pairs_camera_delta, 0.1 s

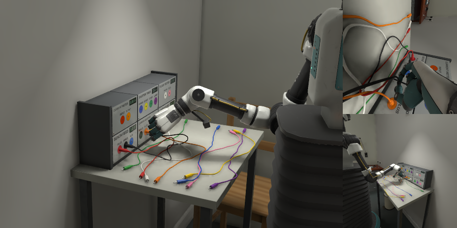R -73 78 1616, -66 45 60, -45 40 -80, 1, tips 17 34 106, 22 56 108, 7 45 63, -10 43 56, -22 42 51. Base. Camera 621, 2 -95 -30

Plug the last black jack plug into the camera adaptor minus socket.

position x=-6 y=+8 z=+4 rotation rx=-0.2 ry=-2.9 rz=-1.4 grip=-1 thumb thumb_x=+1 thumb_y=+8 thumb_z=-4 index index_x=-1 index_y=-9 index_z=-6 middle middle_x=+0 middle_y=-1 middle_z=+1 ring ring_x=+0 ring_y=+0 ring_z=+0 little little_x=+0 little_y=+0 little_z=+0 | base forward=+0 left=+0 turn_left=+0.0
